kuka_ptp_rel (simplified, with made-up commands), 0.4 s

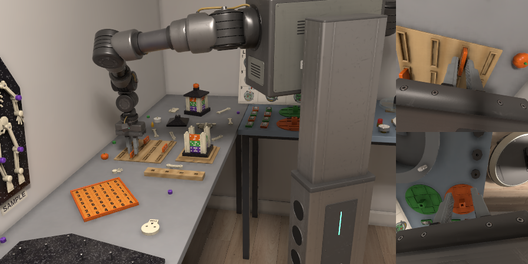R joints 102 48 -119 114 -68 -1 81, 464 -340 189, 0 1 -100, -95 30 0, 34. L joints 79 63 -119 85 -50 -2 -98, 433 540 31, 0 0 -100, 50 87 0, 16. Torso joints 834. Base. Camera -998 624 655, 90 -22 -37, -26 -96 -5

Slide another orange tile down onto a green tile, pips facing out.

R: PTP_REL {A1 -0.02, A2 -0.05, A3 0.00, A4 -0.09, A5 0.01, A6 0.04, A7 -0.04}
L: PTP_REL {A1 -0.28, A2 -0.11, A3 -0.01, A4 -0.28, A5 0.25, A6 0.08, A7 -0.10}
L: GRIP(0.2)
